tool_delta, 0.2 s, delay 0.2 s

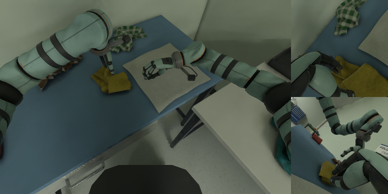R 10 425 347, -60 79 -11, -78 -61 -13, 3, tips 13 31 104, 18 46 106, 3 48 105. L -141 394 365, 13 97 -22, 48 -26 -84, 50, tips 13 -8 104, 18 -70 105, 3 -71 105. Base. Head 0 48. Camera 1291, 0 86 51, 100 0 0

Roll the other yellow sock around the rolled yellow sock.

R500500500500500500501t500500500i500504500m499500500 L498517507526500504501t500499500i500500500m500500500 B500500500
